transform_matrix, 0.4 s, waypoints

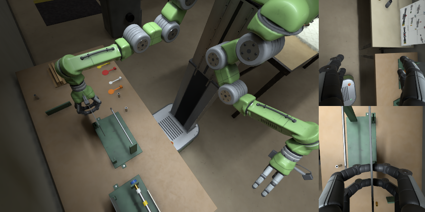R 627 -141 198, 2 26 -96, 100 -8 0, 0, tips 18 -7 130, 18 7 130, -18 7 130, -18 -7 130. L 218 588 260, 43 27 -86, 90 -13 41, 126, tips 18 74 147, 18 -74 147, -18 -74 147, -18 74 147. Base. Camera 676 320 948, -39 -33 -86, -78 62 12
right matrix: 0.081 0.996 0.022 0.627 0.962 -0.084 0.262 -0.141 0.263 0.000 -0.965 0.198; gripper: 0.000; thumb: 0.018 -0.007 0.130; index: 0.018 0.007 0.130; middle: -0.018 0.007 0.130; ring: -0.018 -0.007 0.130
left matrix: 0.000 0.902 0.432 0.218 0.953 -0.130 0.272 0.588 0.302 0.412 -0.860 0.260; gripper: 0.126; thumb: 0.018 0.074 0.147; index: 0.018 -0.074 0.147; middle: -0.018 -0.074 0.147; ring: -0.018 0.074 0.147
base: 0.000 0.000 0.000

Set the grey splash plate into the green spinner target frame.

right matrix: 0.088 0.996 0.031 0.655 0.960 -0.093 0.264 -0.022 0.265 0.007 -0.964 0.172; thumb: 0.018 0.009 0.118; index: 0.018 -0.021 0.104; middle: -0.018 -0.021 0.106; ring: -0.018 0.020 0.106
left matrix: 0.000 0.902 0.432 0.218 0.953 -0.131 0.273 0.589 0.302 0.412 -0.860 0.260
